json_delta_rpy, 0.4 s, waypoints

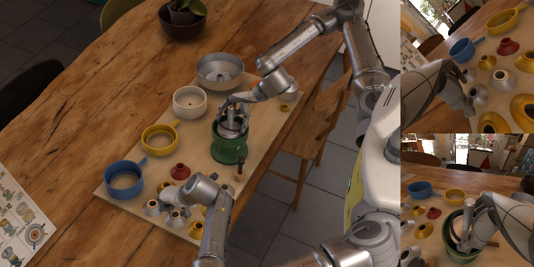R 536 -287 154, 17 43 -89, 91 -42 -3, 56, tips 11 1 133, 16 100 135, 7 47 79, -11 44 70. L 641 49 63, 0 0 -100, -97 26 0, 24, tips 15 -22 122, 17 -79 124, 7 -47 80, -11 -43 71. Base. Camera 314 924 1396, 18 -67 -72, -97 -25 -1

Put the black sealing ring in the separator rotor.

{"right": {"position": {"x": 0.5, "y": -0.1, "z": -0.1}, "grip": 0.56, "thumb": {"thumb_x": 0.0, "thumb_y": -1.1, "thumb_z": -0.1}, "index": {"index_x": -0.1, "index_y": 1.4, "index_z": 0.0}, "middle": {"middle_x": 0.0, "middle_y": 0.0, "middle_z": 0.1}, "ring": {"ring_x": 0.0, "ring_y": 0.0, "ring_z": -0.2}}, "left": {"position": {"x": 0.1, "y": -0.1, "z": 0.0}, "thumb": {"thumb_x": -0.3, "thumb_y": 0.2, "thumb_z": 0.4}, "index": {"index_x": -0.4, "index_y": -0.1, "index_z": 0.0}, "middle": {"middle_x": 0.0, "middle_y": 0.0, "middle_z": 0.5}, "ring": {"ring_x": 0.0, "ring_y": -0.3, "ring_z": 0.2}}}
